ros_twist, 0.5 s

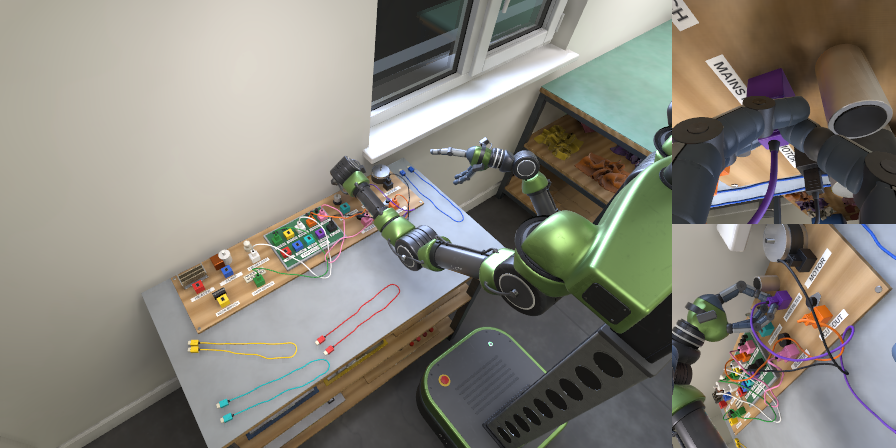R 563 -69 1026, 68 37 -63, -44 -47 -76, 126, tips 0 -75 146, 12 74 146, -12 74 146. L 753 117 857, -10 -37 -92, 89 -44 9, 0, tips 0 5 142, 12 6 140, -12 -18 147. Base. Camera -43 768 1995, 51 -33 -79, -57 -82 -2

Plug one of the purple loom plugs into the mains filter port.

right_twist: {linear: {x: -0.001, y: 0.000, z: 0.000}, angular: {x: 0.00, y: 0.00, z: 0.00}}
right_gripper: {position: 0.126}
right_thumb: {thumb_x: 0.000, thumb_y: 0.000, thumb_z: 0.000}
right_index: {index_x: 0.000, index_y: 0.000, index_z: 0.000}
right_middle: {middle_x: 0.000, middle_y: 0.000, middle_z: 0.000}
left_twist: {linear: {x: -0.001, y: -0.009, z: -0.007}, angular: {x: 0.29, y: 0.00, z: 0.00}}
left_gripper: {position: 0.000}
left_thumb: {thumb_x: 0.000, thumb_y: 0.000, thumb_z: 0.002}
left_index: {index_x: 0.000, index_y: 0.000, index_z: 0.000}
left_middle: {middle_x: 0.000, middle_y: 0.000, middle_z: -0.003}
cmd_vel: {linear: {x: 0.000, y: 0.000}, angular: {z: 0.002}}
